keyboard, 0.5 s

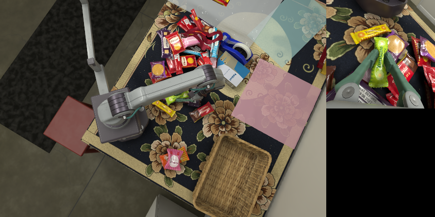R 81 974 203, -77 62 -15, -23 -4 97, 14. Camera 1007, 0 99 14, 100 0 0

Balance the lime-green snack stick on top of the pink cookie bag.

> a1 r37 x1
